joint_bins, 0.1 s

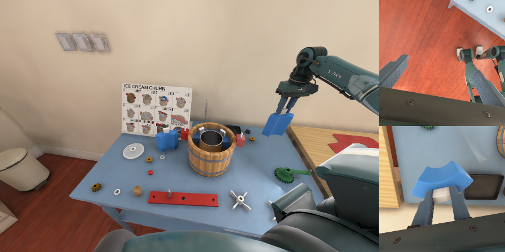R joints 94 86 -83 73 -93 100 8, 377 -620 253, 1 0 -100, 35 94 0, 28. L joints -21 124 29 111 121 -83 15, 387 328 331, 0 1 -100, -33 -94 -1, 110. Torso joints 367. Base. Head -26 39. Camera 107 -38 566, 70 -34 -63, -44 -90 0

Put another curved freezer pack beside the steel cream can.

132 125 132 140 131 137 115 39 127 128 127 129 127 129 128 255 130 128 128 128 128 128
